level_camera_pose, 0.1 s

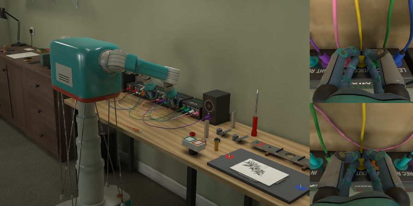R 123 812 2428, 24 95 20, 6 -22 97, 12, tips 0 -11 122, 11 0 122, 0 14 124, -14 0 124. L -14 812 2592, 24 95 20, -97 22 13, 11, tips 0 10 122, 11 0 121, 0 -14 124, -15 0 123. Base. Camera 1611, 0 31 95, 100 0 0
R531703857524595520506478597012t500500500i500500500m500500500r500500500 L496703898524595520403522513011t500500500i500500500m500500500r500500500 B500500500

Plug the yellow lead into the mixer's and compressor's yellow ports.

R532703857526595520506477597000t500512493i481500488m500476485r525500485 L497703899525595521403523513000t500487492i481500488m500525484r524500485
